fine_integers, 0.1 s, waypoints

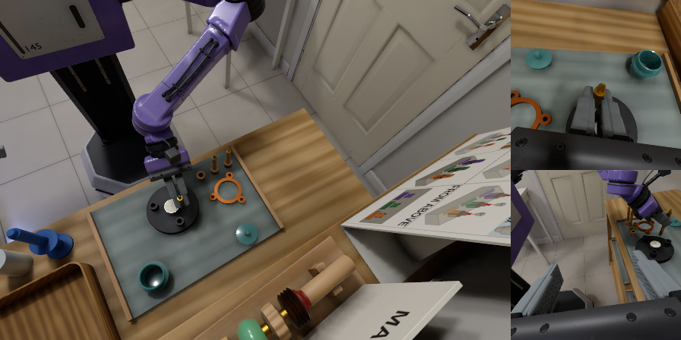R 352 -170 263, 1 92 -40, 100 1 5, 94. L 601 97 128, 75 -9 -65, -13 -99 -1, 11. Camera 822 87 781, -29 29 -91, 49 86 12
35234,-17002,26310,-14840,-15492,-10281,9400,60054,9681,12837,28072,-1875,12873,1064

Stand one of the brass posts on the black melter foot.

35210,-16992,26329,-14834,-15487,-10287,9400,62227,7294,12436,27674,-2764,12774,39
